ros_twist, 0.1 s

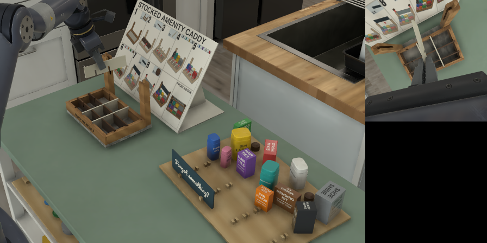R 610 395 209, 31 -6 -95, -17 -98 0, 3. Base. Camera -34 -794 963, 51 63 -59, 78 -62 0

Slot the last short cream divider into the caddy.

twist: {linear: {x: -0.032, y: 0.182, z: -0.169}, angular: {x: 0.02, y: 0.00, z: 0.36}}
gripper: {position: 0.000}
cmd_vel: {linear: {x: 0.000, y: 0.000}, angular: {z: 0.00}}
